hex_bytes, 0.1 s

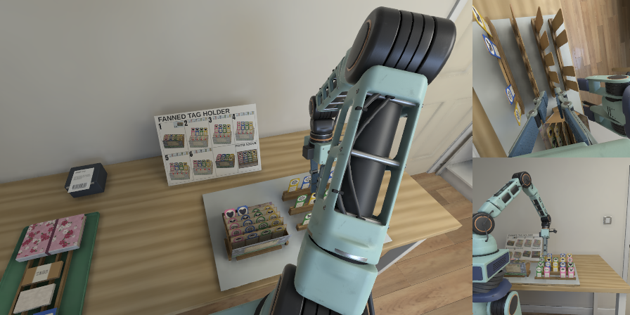R 272 614 460, 9 94 -33, 24 -34 -91, 20. Base. Head -15 45. Camera 783, 0 71 71, 100 0 0

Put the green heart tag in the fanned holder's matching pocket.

91A8517EA87A806802DAE800800800800800
